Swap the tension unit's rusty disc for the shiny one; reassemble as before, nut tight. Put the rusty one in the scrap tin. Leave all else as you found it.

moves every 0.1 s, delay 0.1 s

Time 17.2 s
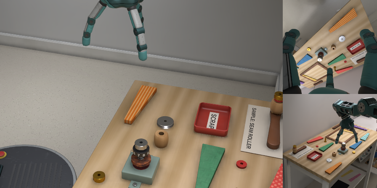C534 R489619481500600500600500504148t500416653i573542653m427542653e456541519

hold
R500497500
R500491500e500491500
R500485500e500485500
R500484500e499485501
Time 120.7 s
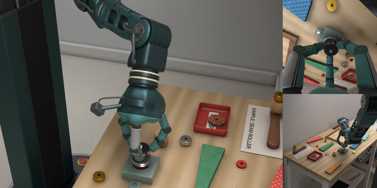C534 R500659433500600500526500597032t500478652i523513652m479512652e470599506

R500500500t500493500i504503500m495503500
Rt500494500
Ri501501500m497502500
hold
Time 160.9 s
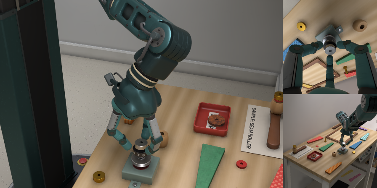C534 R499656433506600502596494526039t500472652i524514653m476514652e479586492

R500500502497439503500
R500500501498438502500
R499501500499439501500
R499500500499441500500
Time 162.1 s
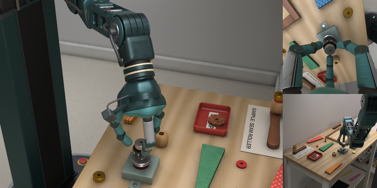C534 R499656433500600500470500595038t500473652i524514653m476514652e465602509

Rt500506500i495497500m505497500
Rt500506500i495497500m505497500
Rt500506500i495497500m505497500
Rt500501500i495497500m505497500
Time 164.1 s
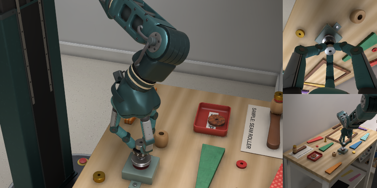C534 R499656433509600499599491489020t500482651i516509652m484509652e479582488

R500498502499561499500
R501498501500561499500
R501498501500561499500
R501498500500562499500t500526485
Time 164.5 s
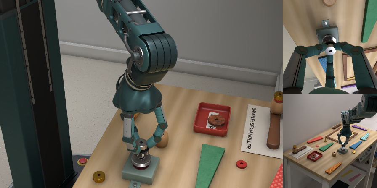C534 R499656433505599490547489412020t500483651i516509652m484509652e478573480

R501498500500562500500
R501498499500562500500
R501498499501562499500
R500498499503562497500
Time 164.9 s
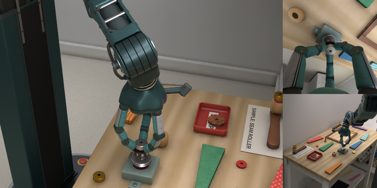C534 R499656434495599490463489408020t500483651i517510652m485509652e473578481

R499499498503562495500
R499499498502562495500i465479472m533482474
R498499499501562495500
R498499499500562496500
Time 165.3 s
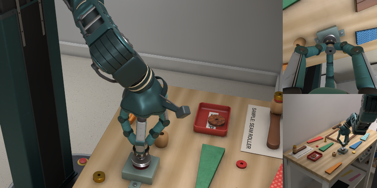C534 R499656434496600499405496468020t500483651i517510652m485509652e465589489

R498499500499562497500t500526485m533482474
R498499500499562499500m533483474
R498499500499545499500m533483474
R498499500499522500500m533483475
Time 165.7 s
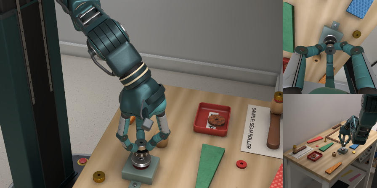C534 R500656433500600501413499549020t500483651i517510652m485509652e462599503

Ri464479471m533483475
Rm533483475
Rt500523487i467481475m530485478
Rt500511495i484490491m515492492
Rt500499500i500500501m500500501
Ri501500500m499500500
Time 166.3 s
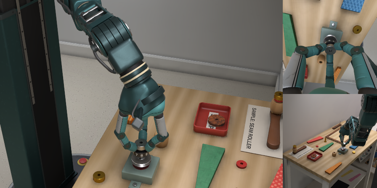C534 R500656433500600500418500557020t500482652i517510652m485509652e462601505

Rt500499500i501500500m499501500
Rt500499499i501501499m499501499
Rt500498499i503502499m498501499
Rt500490500i508505500m491505500
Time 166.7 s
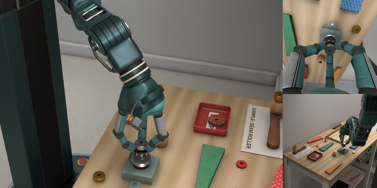C534 R499656433500600500418500558026t500479652i519511653m482510652e462601505

Rt500482500i512507500m486508500
R500500501i512507500m486508500
Rt500492500m491505500
Ri504502500
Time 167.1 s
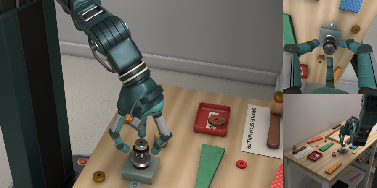C534 R499656433500600500418500558057t500462652i531518652m469518652e462601505

hold
hold
R500499500
R500492500
R500481500
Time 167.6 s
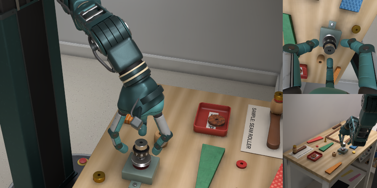C534 R499656434500600500418500558060t500461652i533519652m467519652e462601505

R500467500
R500458500
R500459500
R500468500
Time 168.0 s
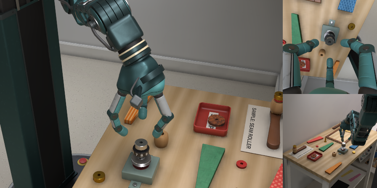C534 R499642433500600500418500558060t500461652i533519652m467519652e462600504

R500481500
R500493500
hold
hold
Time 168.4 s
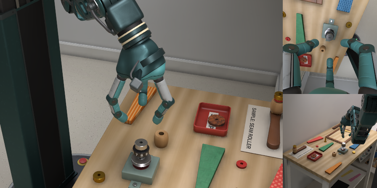C534 R499635433500600500418500558060t500461652i533519652m467519652e463599502

hold
hold
R501499499
hold
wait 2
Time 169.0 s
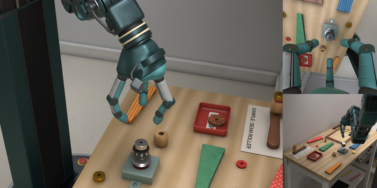C534 R499635433500600500418500558060t500461652i533519652m467519652e463598502

hold
hold
hold
hold
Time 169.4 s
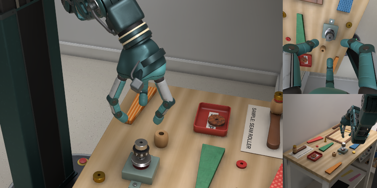C534 R499635433500600500418500558060t500461652i533519652m467519652e463598502

hold
hold
hold
hold
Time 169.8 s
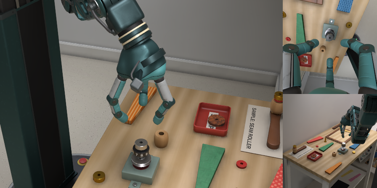C534 R499635433500600500418500558060t500461652i533519652m467519652e463598502

done
